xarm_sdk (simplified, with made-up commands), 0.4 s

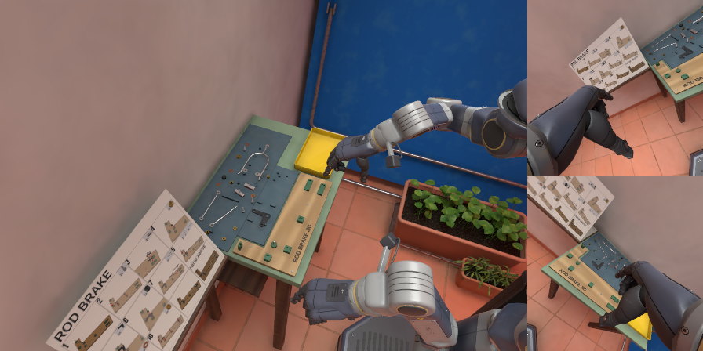R 398 -202 268, 0 -1 -100, 100 0 0, 64, tips 15 -2 125, 18 98 126, 5 55 107, -12 60 111, -26 69 108. L 399 169 267, 0 0 -100, -100 1 0, 72, tips 15 12 123, 15 -106 124, 6 -43 75, -10 -40 66, -21 -39 60. Base. Camera 440 460 1005, 18 -62 -76, -96 -27 0
right.set_servo_cartesian([398.4, -202.2, 267.9, -179.7, 0.4, 89.9])
right.set_gripper_position(563)
right.move_thumb(14.8, -2.0, 125.1)
right.move_index(18.0, 97.9, 126.2)
right.move_middle(4.6, 55.3, 106.7)
right.move_ring(-11.9, 59.6, 111.1)
right.move_little(-25.6, 68.8, 108.5)
left.set_servo_cartesian([398.6, 168.9, 267.4, -179.8, -0.1, -90.5])
left.set_gripper_position(634)
left.move_thumb(14.9, 12.3, 123.0)
left.move_index(15.2, -105.5, 123.7)
left.move_middle(6.4, -43.3, 74.6)
left.move_ring(-9.9, -39.8, 65.9)
left.move_little(-21.2, -38.9, 60.0)
base.move(0.0, 0.0, 0.0)

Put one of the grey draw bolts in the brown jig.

right.set_gripper_position(614)
right.move_thumb(14.8, -11.4, 123.1)
right.move_index(15.0, 104.7, 123.8)
right.move_middle(5.9, 42.8, 75.5)
right.move_ring(-9.9, 40.4, 67.1)
right.move_little(-21.0, 38.2, 62.0)
left.set_gripper_position(635)
left.move_thumb(15.0, 12.3, 123.2)
left.move_index(15.2, -105.7, 123.6)
left.move_middle(6.4, -43.2, 74.5)
left.move_little(-20.9, -39.0, 59.9)
